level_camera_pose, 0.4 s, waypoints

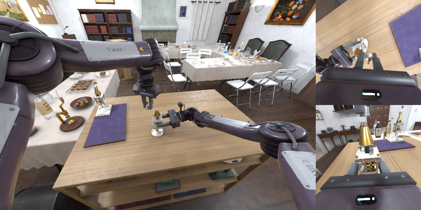R 0 461 440, -98 18 -13, -13 0 99, 52. L -52 337 434, 1 100 0, -92 1 39, 24. Base. Camera 555, 0 61 80, 100 0 0
R500615360402518487487500599052 L487584358501600500408501539024 B500500500

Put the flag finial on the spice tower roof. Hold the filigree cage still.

R500615360402518487487500599044 L499579360500600500400500491018
